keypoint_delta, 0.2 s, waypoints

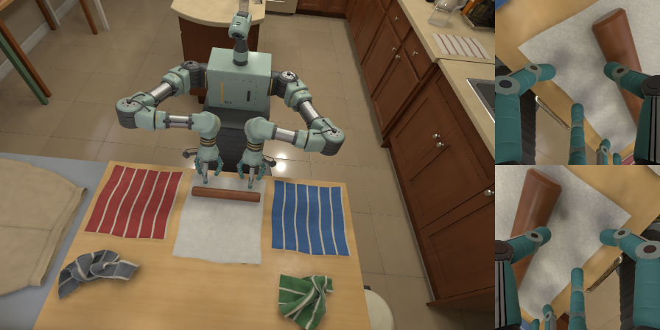R -102 953 614, -3 93 -37, 7 37 93, 63, tips 0 -43 148, 33 19 147, -33 19 147. L 81 951 598, -3 93 -37, -7 -38 -92, 65, tips 0 43 148, 33 -19 147, -35 -20 147. Base. Camera 1848, 6 82 58, 100 -7 0

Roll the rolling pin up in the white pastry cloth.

R494502505496475469497504487t500497499i507504500m492504499 L510501504498475469500504486t500504499i508495500m494497499 B500500500
